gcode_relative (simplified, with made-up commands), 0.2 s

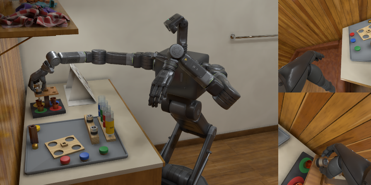R 539 -697 989, -10 -15 -98, 80 -60 1, 29, tips 12 24 124, 25 67 125, 7 68 125, -10 43 56, -22 42 51. L 500 147 1135, -1 0 -100, -100 0 1, 96, tips 15 12 123, 21 -106 124, 4 -106 125, -13 -107 122, -28 -104 102. Base. Camera 1539 786 1665, -75 -54 -38, -59 81 1

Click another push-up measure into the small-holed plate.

T1 G91 G1 X0.2 Y0.4 Z0.4 A0.0 B0.0 C0.0 S13.7
T2 G91 G1 X0.4 Y0.1 Z-0.2
